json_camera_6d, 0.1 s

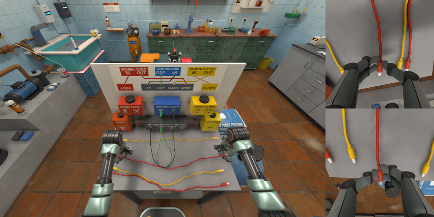R 366 283 713, 7 69 72, -10 -71 69, 5, tips 0 -12 143, 12 8 146, -12 12 146. L -242 291 707, -6 68 73, -32 68 -66, 5, tips 0 12 144, 12 -9 145, -12 -11 146. Base. Head 0 46. Camera 762, 0 -70 -72
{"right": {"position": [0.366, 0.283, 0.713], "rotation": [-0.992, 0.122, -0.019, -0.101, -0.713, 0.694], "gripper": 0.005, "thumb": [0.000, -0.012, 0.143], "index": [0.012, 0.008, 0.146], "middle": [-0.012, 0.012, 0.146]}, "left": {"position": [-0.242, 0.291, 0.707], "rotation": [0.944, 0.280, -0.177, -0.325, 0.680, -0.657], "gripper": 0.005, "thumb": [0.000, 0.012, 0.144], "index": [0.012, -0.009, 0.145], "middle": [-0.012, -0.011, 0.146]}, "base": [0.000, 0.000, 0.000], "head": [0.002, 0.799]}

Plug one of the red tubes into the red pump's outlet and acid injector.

{"right": {"position": [0.361, 0.280, 0.715], "rotation": [-0.989, 0.141, -0.037, -0.127, -0.716, 0.686], "gripper": 0.000, "thumb": [0.000, 0.018, 0.125], "index": [0.012, -0.017, 0.132], "middle": [-0.012, -0.013, 0.133]}, "left": {"position": [-0.241, 0.285, 0.706], "rotation": [0.938, 0.289, -0.189, -0.341, 0.688, -0.640], "gripper": 0.000, "thumb": [0.000, -0.018, 0.125], "index": [0.012, 0.015, 0.132], "middle": [-0.012, 0.014, 0.132]}, "base": [0.000, 0.000, 0.000], "head": [0.002, 0.799]}
